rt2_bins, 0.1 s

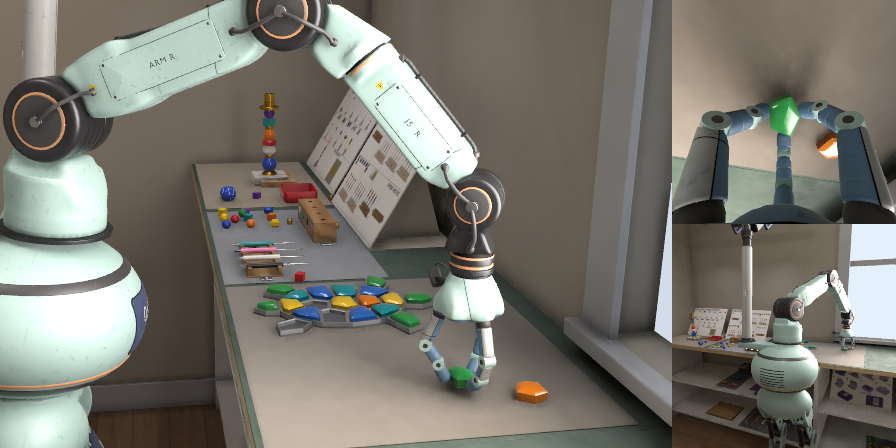R 528 -248 826, -1 1 -100, 96 -29 -1, 35, tips 0 -26 146, 23 13 146, -21 12 146. Base. Camera 101 -1374 1362, 20 94 -26, 98 -20 2

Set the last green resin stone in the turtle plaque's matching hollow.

0 128 128 132 128 128 128 219 128 128 128 128 128 128 128 128 128 128 128 128
